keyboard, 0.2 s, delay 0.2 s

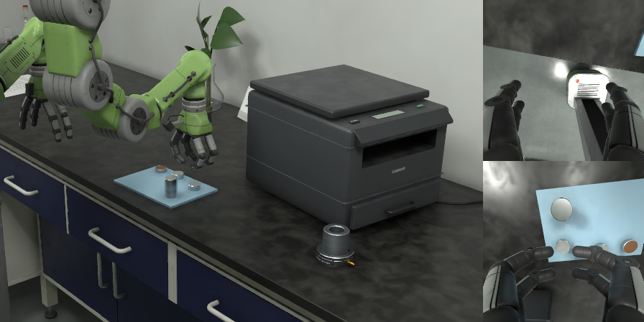R -104 736 1866, 0 100 0, -67 0 74, 24, tips 19 -20 130, 18 20 131, -18 20 131, -18 -20 131. L -503 690 1984, 0 100 0, 78 0 -63, 126, tips 18 74 147, 18 -74 147, -18 -74 147, -18 74 147. Base. Camera 1630, 1 36 93, 100 -2 0

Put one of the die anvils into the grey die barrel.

R> d1 f12
